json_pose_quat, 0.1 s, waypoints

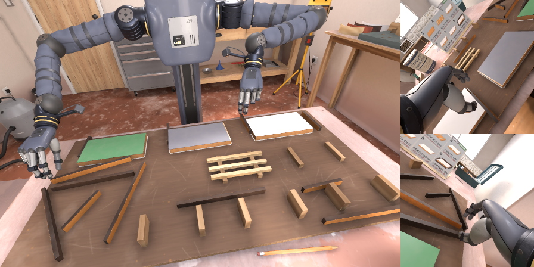R 577 -475 69, 41 0 -91, 91 0 41, 39, tips 15 20 124, 24 74 126, 6 74 125, -10 40 66, -21 39 60. L 432 181 119, 2 -1 -100, -92 39 -3, 58, tips 15 -11 124, 24 -82 125, 6 -86 125, -10 -40 66, -22 -39 60. Base. Camera 1009 -45 482, -78 7 -63, 14 99 -6
{"right": {"position": [0.577, -0.475, 0.069], "rotation": [0.146, 0.691, 0.692, 0.148], "gripper": 0.039, "thumb": [0.015, 0.020, 0.124], "index": [0.024, 0.074, 0.126], "middle": [0.006, 0.074, 0.125], "ring": [-0.010, 0.040, 0.066], "little": [-0.021, 0.039, 0.060]}, "left": {"position": [0.432, 0.181, 0.119], "rotation": [0.007, -0.550, 0.835, -0.011], "gripper": 0.058, "thumb": [0.015, -0.011, 0.124], "index": [0.024, -0.082, 0.125], "middle": [0.006, -0.086, 0.125], "ring": [-0.010, -0.040, 0.066], "little": [-0.022, -0.039, 0.060]}, "base": [0.000, 0.000, 0.000]}

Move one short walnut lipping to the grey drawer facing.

{"right": {"rotation": [0.144, 0.691, 0.693, 0.148], "gripper": 0.040, "thumb": [0.015, 0.021, 0.124], "index": [0.024, 0.075, 0.126], "ring": [-0.010, 0.041, 0.065], "little": [-0.021, 0.039, 0.059]}, "left": {"position": [0.420, 0.184, 0.110], "rotation": [0.009, -0.447, 0.894, -0.023], "gripper": 0.033, "thumb": [0.015, -0.022, 0.124], "index": [0.024, -0.071, 0.125], "middle": [0.006, -0.071, 0.125], "ring": [-0.010, -0.039, 0.068], "little": [-0.021, -0.039, 0.060]}}
